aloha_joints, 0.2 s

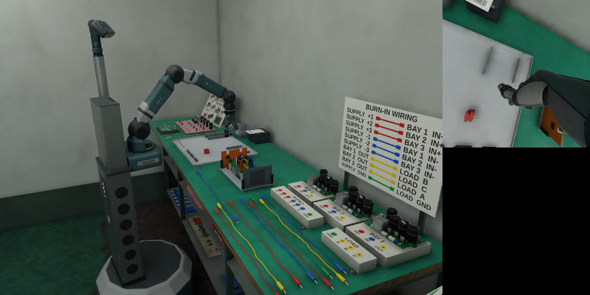R joints 3 33 89 58 31, 577 7 940, -50 33 -80, 67 -44 -60, 0, tips 58 53 112, 20 44 118, 5 35 74. Torso joints 581. Base. Camera -385 -1646 1527, 46 82 -33, 87 -50 -3
[0.045, 0.571, 1.554, 1.011, 0.542, 0.00, 0.058, 0.053, 0.112, 0.020, 0.044, 0.118, 0.005, 0.035, 0.074, 0.581, 0.000, 0.000, 0.000]

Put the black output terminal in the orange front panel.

[0.143, 0.516, 1.645, 0.975, 0.366, 0.00, 0.051, 0.055, 0.114, 0.020, 0.042, 0.117, 0.005, 0.035, 0.074, 0.581, 0.000, 0.000, 0.000]
